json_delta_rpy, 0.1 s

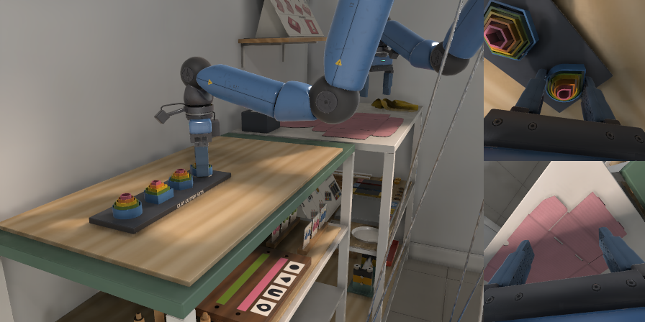R 591 -276 152, 0 0 -100, 0 100 0, 94. L 411 445 42, 0 0 -100, 95 -33 0, 50. Base. Camera -490 789 335, 86 -43 -28, -45 -89 -2

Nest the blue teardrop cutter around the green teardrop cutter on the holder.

{"left": {"position": {"x": 0.0, "y": 0.0, "z": -1.2}, "grip": 0.69}}
